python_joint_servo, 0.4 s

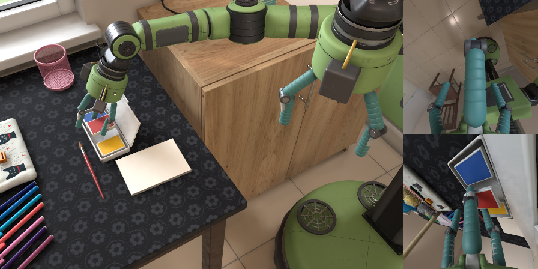R joints 83 43 -73 37 81 -65 81, 691 -460 51, 48 1 -88, -88 -1 -48, 54. L joints 139 -7 -116 33 143 -115 41, 469 7 389, 0 0 -100, 0 -100 0, 102. Torso joints 544. Camera 790 227 792, -32 -55 -77, -86 50 0
right.servo_j([1.449, 0.752, -1.270, 0.647, 1.422, -1.130, 1.414])
right.gripper.move(0.054)
left.servo_j([2.428, -0.120, -2.022, 0.579, 2.488, -2.012, 0.711])
left.gripper.move(0.102)
torso.move(0.544)

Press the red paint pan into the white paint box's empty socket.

right.servo_j([1.445, 0.745, -1.271, 0.638, 1.420, -1.129, 1.412])
right.gripper.move(0.052)
